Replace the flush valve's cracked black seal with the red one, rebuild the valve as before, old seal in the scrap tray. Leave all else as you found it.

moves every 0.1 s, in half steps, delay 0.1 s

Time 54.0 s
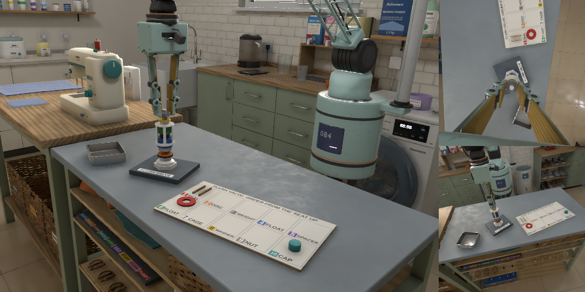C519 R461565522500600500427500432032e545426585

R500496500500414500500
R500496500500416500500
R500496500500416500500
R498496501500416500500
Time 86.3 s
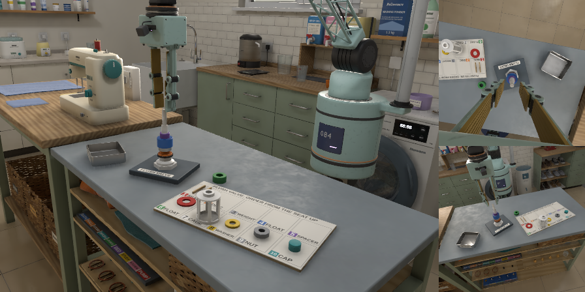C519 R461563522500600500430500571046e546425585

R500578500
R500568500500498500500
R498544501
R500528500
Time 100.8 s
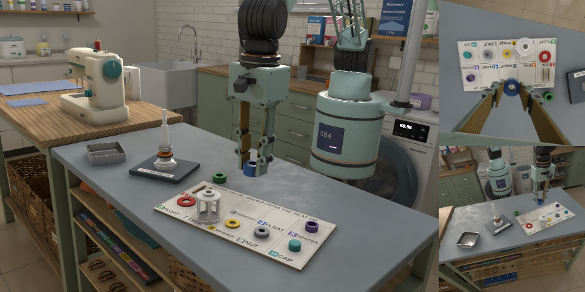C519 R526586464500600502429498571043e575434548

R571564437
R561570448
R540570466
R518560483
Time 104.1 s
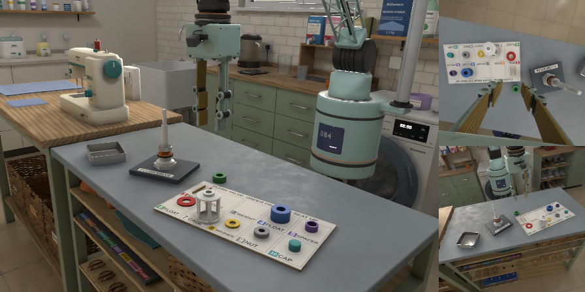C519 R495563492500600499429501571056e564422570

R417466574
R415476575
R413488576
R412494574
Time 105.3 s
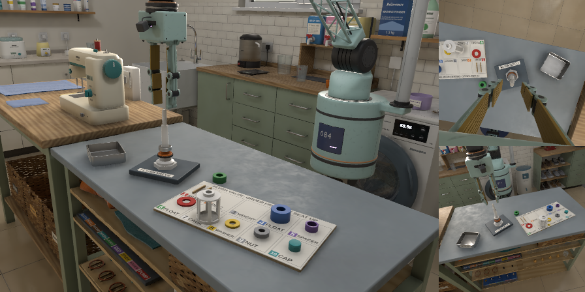C519 R461558522500600500429500571056e547424586

R501548502
R500574500
R500582500
R500588500
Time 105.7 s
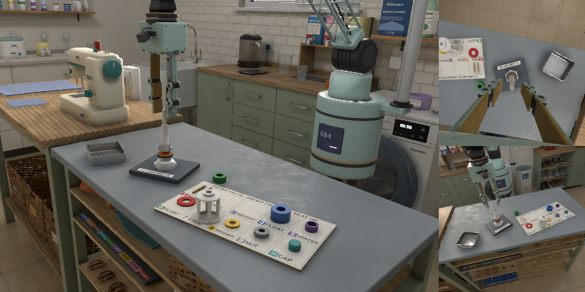C519 R461567522500600500429500571056e545427585

R500590500
R501580502
R500570500
R498548501
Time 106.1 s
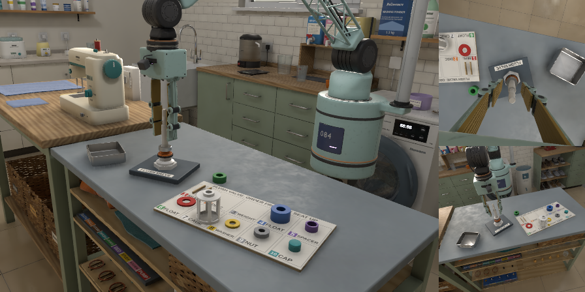C519 R461585522500600500429500571056e540434581

R500530500
R500512500
hold
hold
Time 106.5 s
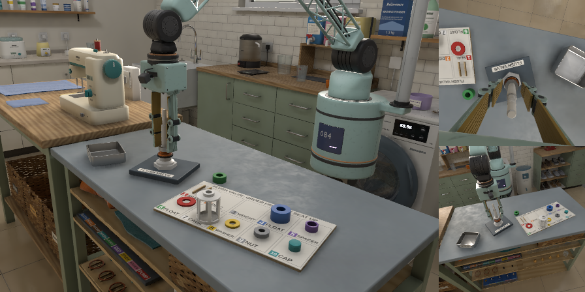C519 R461592522500600500429500571056e538438579

R500498500500502500470
R500500500
hold
hold
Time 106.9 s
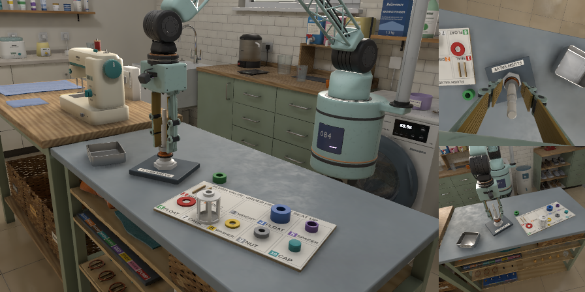C519 R461592522500600500430500571053e538438579

hold
hold
hold
hold
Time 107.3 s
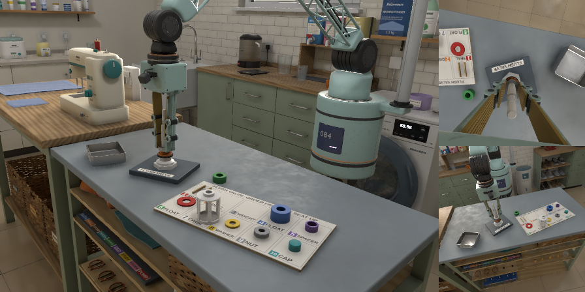C519 R461592522500600500430500571036e538438579

R500478500
R500454500
R501432502
R500428500
R500428500
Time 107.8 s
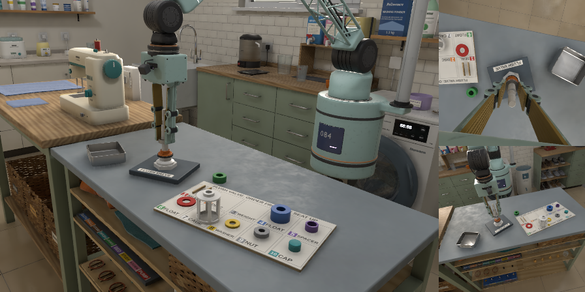C519 R461584523499600500430500571036e540433581

R499426498
R499426498
R500426500
R502426499
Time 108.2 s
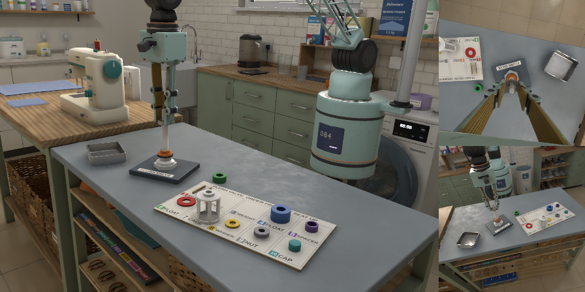C519 R461569522499600500430500571036e544427584

R506430494
R522438479
R541454461
R563482439
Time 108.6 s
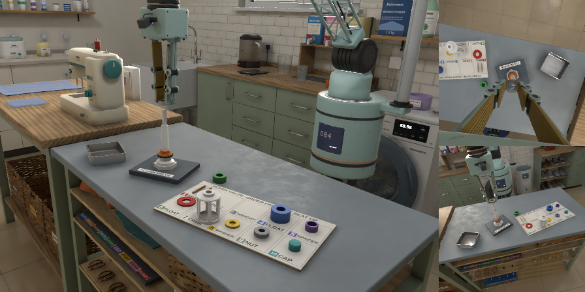C519 R463555521500600499430500571036e549422586

R577506428502498499500
R579532427
R574548430
R571558434
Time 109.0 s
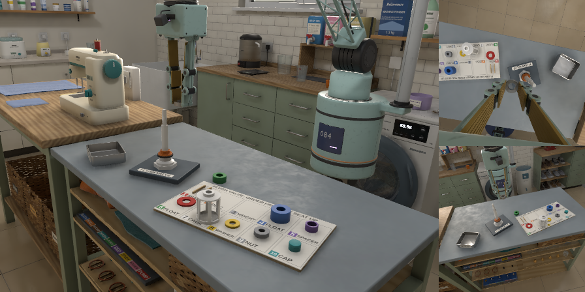C519 R477555507499600501429499571036e557421579

R571564434
R570562435
R570564435
R570564435
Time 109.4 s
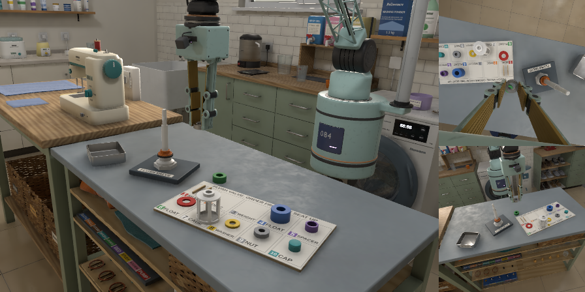C519 R492567493500600501429499571036e561425569

R570562435
R568564436
R568562436
R570564435
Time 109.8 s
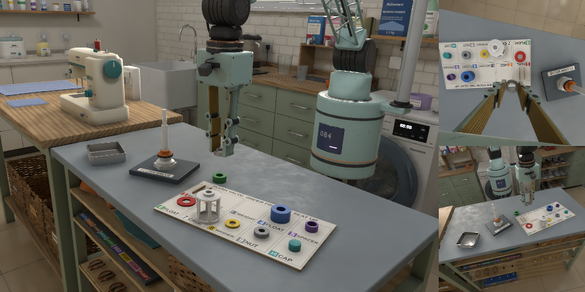C519 R506581480500600501429499571036e566431557

R568564436
R563570442
R553576449
R534572468
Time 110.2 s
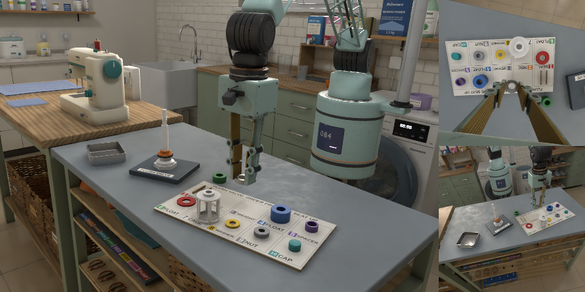C519 R520594467500600502429499571036e571440546

R516560485
R503542498
R498528501
hold
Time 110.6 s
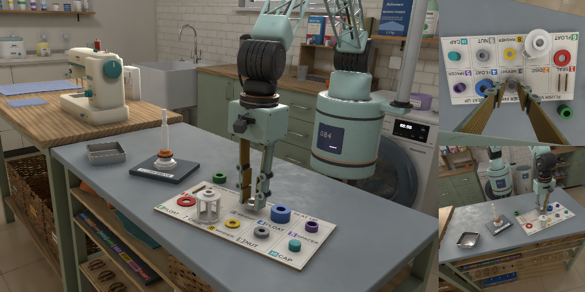C519 R525607462500600501429499571036e571447540

hold
hold
R500502500500500500513
hold
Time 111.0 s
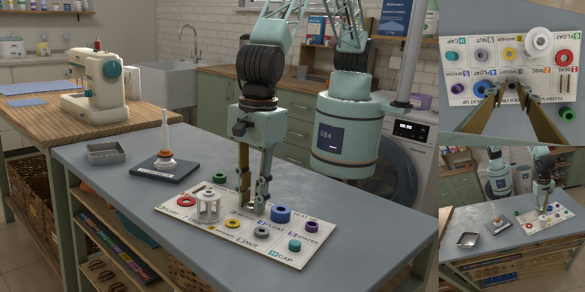C519 R524609463500600500429500571036e571448539

hold
hold
R500486500
R500462500
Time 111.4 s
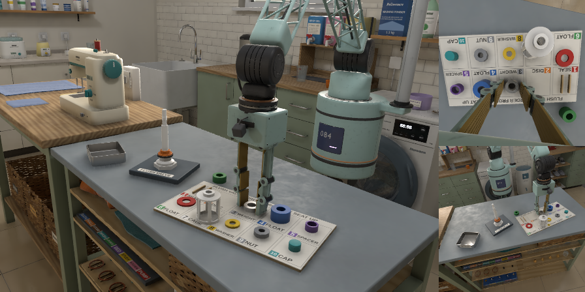C519 R524609462500600500429500571049e571448539

R488436510500500500497
R468422531
R446420550
R435426562
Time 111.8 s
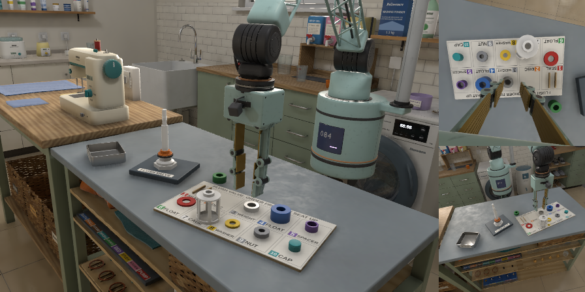C519 R520596466500600500429500571046e572441544

R430430565
R427432567
R427432567
R427432567
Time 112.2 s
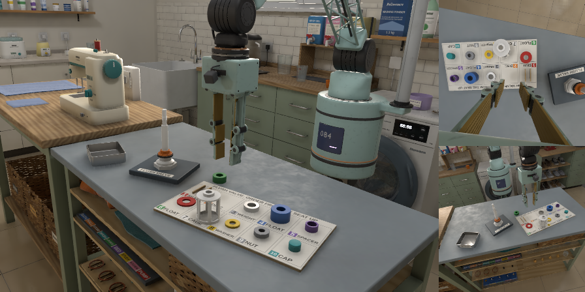C519 R506581480500600499429501571046e566432557

R429434566
R430432568
R427436567
R425438568
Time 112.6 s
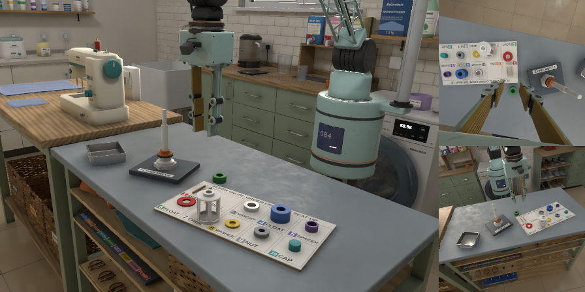C519 R491567494501600499429501571046e562425568

R423446572
R421460576
R416474579
R415486578
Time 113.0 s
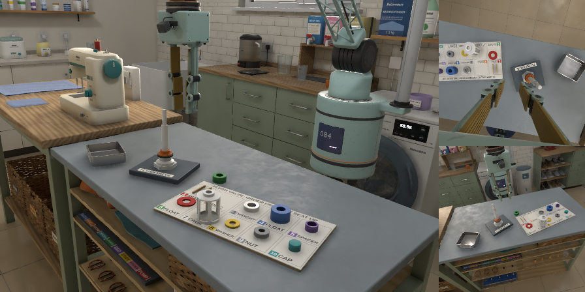C519 R475557509501600499429501571046e556421579

R425502568
R446514550
R472518526
R489514509
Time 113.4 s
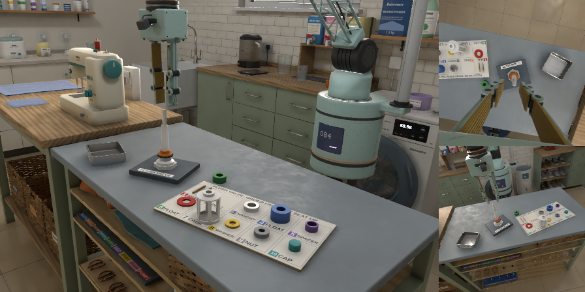C519 R462557522501600499429501571046e548423586

R498504501
hold
hold
R502526499
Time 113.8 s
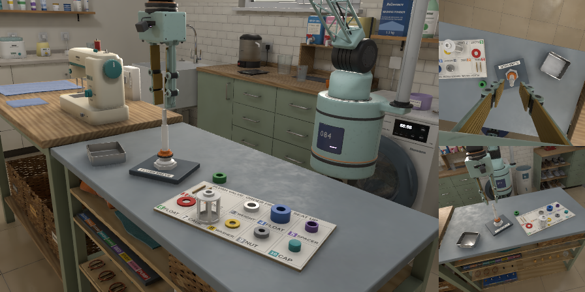C519 R461558523500600500429500571046e547424586

R502552499
R500578500
R499586498
R500594500
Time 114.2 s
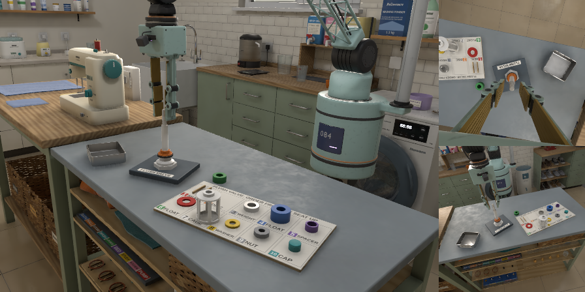C519 R461569522500600500429500571046e544427584

R500596500
R501586502
R500574500
R500554500
